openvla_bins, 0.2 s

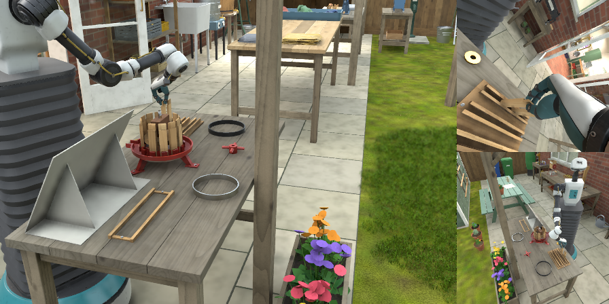R -290 -226 2044, 11 73 68, -96 -10 26, 2, tips 15 38 125, 24 55 126, 6 55 125, -9 40 59, -21 40 54. Base. Camera 1509, -1 -92 -40

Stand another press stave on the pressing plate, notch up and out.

129 105 114 128 133 130 2 128 128 128 128 128 128 128 128 128 128 128 128 128 129 127 128 128 128
